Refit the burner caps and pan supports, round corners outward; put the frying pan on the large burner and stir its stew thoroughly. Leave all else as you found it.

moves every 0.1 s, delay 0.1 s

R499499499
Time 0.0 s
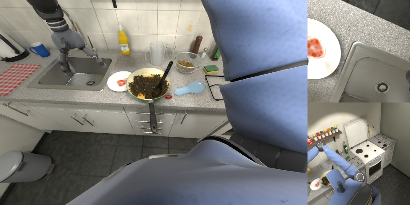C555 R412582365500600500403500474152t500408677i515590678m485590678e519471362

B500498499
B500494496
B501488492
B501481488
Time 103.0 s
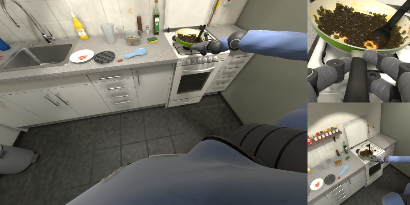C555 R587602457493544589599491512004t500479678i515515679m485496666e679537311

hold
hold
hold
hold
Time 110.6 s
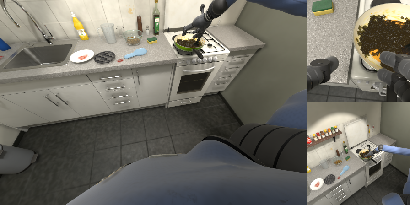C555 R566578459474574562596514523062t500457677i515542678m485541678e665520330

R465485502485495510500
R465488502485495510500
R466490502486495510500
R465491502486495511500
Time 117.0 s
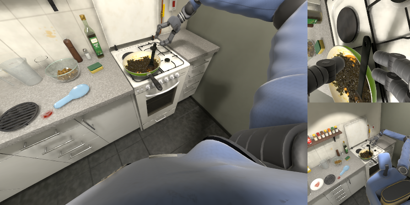C555 R513591462426567492566574509043t500466677i515532678m485532678e629526366

R486519496
R485514496
R487511497
R491506498500500500500
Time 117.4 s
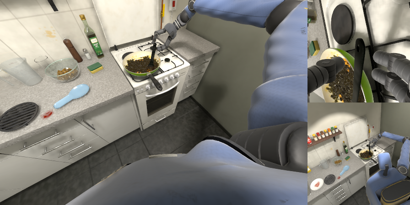C555 R507601461426567492566574509043t500466677i515532678m485532678e627531368

R496502498
hold
hold
hold
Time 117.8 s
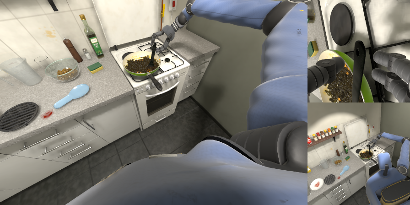C555 R505603461426567491566574509043t500466677i515532678m485532678e626532369

hold
hold
hold
hold
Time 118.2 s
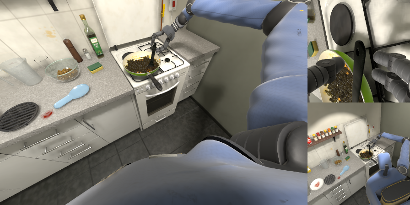C555 R505603461426567492566574509043t500466677i515532678m485532678e626532369

Rt500505500i500495500m500496500
hold
Rt500505500i500495500m500496500
Rt500505500i500495500m500496500
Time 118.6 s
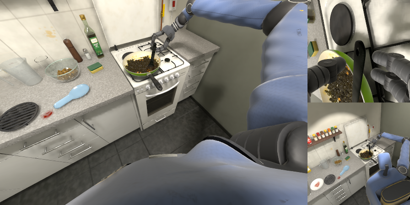C555 R505603461426567492566574509037t500470677i515529678m485530678e626532369

Rt500505500i500495500m500496500
Rt500505500i500495500m500496500
Rt500505500i500495500m500496500
Rt500505500i500495500m500496500
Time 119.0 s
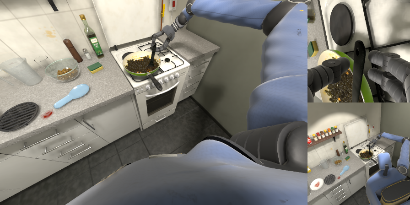C555 R505603461426567492566574509026t500475677i515523678m485526678e626532369

Rt500505500i500495500m500496500
Rt500505500i500495500m500496500
Rt500505500i500495500m500496500
Rt500505500i500495500m500496500
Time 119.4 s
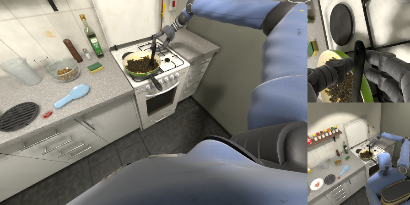C555 R505603461426567492566574509015t500481677i515518678m485521678e626532369

Rt500499500i500495500m500496500
Rt500498500i500495500m500496500
Ri500495500m500495500
Ri500495500m500495500
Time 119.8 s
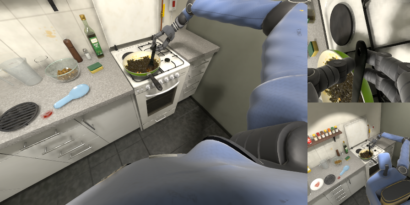C555 R505603461426567492566574509009t500482677i515512678m485517678e626532369

Rm500495500
Rm500495500
Rm500495500
Rt500506498i500496499m500497499
